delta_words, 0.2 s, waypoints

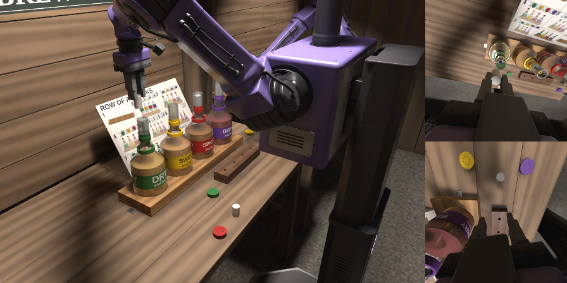R 169 531 1203, -1 100 -1, 93 0 -37, 47. L -220 298 864, 0 100 -1, 53 1 85, 22. Base. Camera 671, -1 46 89, 100 1 0

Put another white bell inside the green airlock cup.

R right 41 down 41 away 46 cw 7 L right 2 down 18 away 14 tipaway 0 close 22 B500500500
